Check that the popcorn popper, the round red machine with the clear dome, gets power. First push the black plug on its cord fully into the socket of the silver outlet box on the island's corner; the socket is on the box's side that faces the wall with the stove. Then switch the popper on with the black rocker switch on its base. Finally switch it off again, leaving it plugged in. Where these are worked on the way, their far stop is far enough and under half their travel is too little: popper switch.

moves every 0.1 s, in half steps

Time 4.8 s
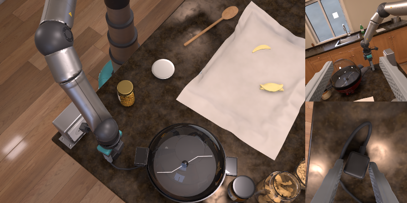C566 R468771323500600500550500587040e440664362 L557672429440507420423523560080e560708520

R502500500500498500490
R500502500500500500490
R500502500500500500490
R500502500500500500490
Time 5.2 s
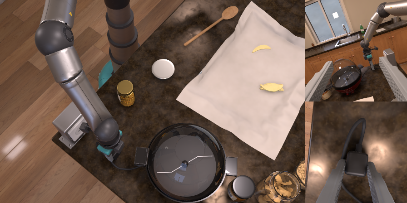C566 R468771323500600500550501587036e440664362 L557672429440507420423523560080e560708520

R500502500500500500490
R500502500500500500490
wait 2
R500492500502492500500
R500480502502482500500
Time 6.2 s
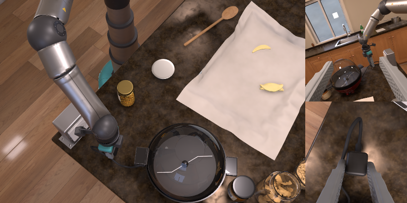C566 R467763324498600503516497599035e436660363 L557672429440507420423523560080e560708520

R483474513512420501500
R481478515514418501500
R481478515514416501500
R479478513514416503500
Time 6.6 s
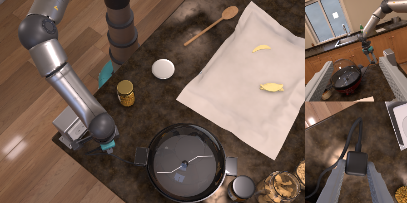C566 R463758327494599510458489590035e431659364 L557672429440507420423523560080e560708520

R481476513514416501500
R481474513514418501500
R479472515514418499500e474498504
R477470514516418497500
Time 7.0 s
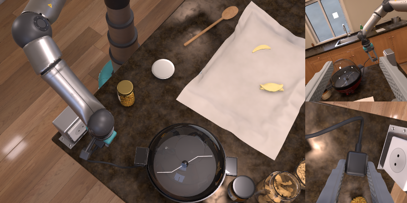C566 R459752330486598513414482547035e427658364 L557672429440507420423523560080e560708520

R473468516520418495500
R473464518523418494500
R473462518523418494500
R471462518524420494500
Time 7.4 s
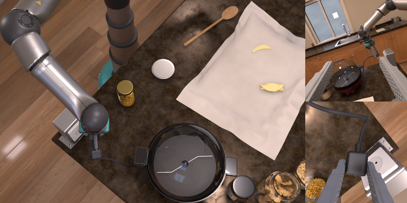C566 R453745333481597517402483487035e420658366 L557672429440507420423523560080e560708520

R471464518524420494500
R471466518523422494500e469508508
R468474522521432493500
R466484524519446493500
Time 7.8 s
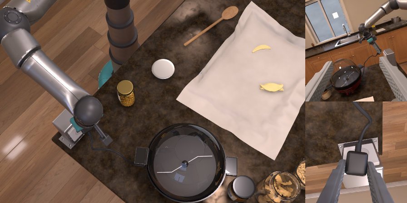C566 R446737337475595520424494435035e413659368 L557672429440507420423523560080e560708520

R470494522514464497500
R481500519508478499500
R491500509504490498500
R496500504
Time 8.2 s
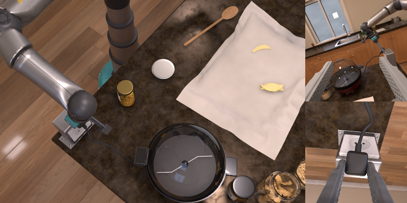C566 R441737340473594521437500422035e408662370 L557672429440507420423523560080e560708520

hold
hold
hold
R496504496500500500509
